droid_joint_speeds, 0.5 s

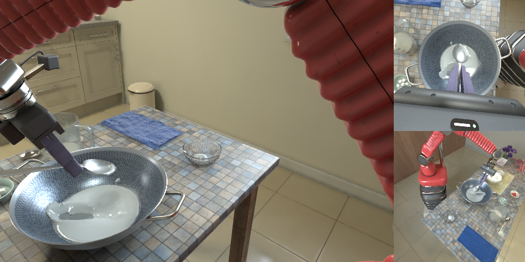R joints -66 34 79 -21 77 -57, 355 510 952, 25 -28 -93, -77 -63 -2, 8. Camera -137 341 1290, 87 -14 -47, -15 -99 2

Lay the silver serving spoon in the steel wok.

[-0.01, 0.19, 0.10, -0.06, -0.22, 0.11, 1.00]
